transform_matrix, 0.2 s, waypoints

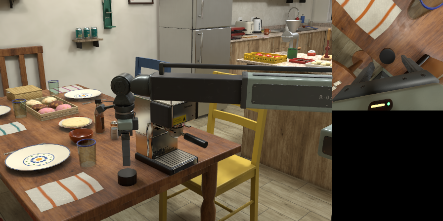R 523 -618 101, 0 0 -100, -54 -84 0, 91. Camera 1114 297 613, -62 -73 -31, -76 65 -1
matrix: 0.842 -0.539 0.001 0.523 -0.539 -0.842 -0.003 -0.618 0.003 0.002 -1.000 0.101; gripper: 0.091

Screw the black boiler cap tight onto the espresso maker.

matrix: 0.840 -0.542 0.003 0.523 -0.542 -0.840 -0.003 -0.617 0.004 0.001 -1.000 0.098
